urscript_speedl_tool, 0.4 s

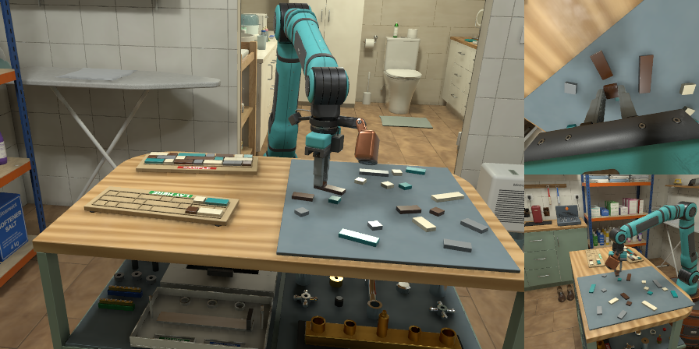R 150 426 1058, 1 100 0, 46 -1 89, 24. Camera 492, 1 37 93, 100 -2 0

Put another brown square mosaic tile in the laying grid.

speedl(in_tool([0.170, -0.166, 0.000, 0.01, -0.02, -0.24]), a=5)
rq_move(255)
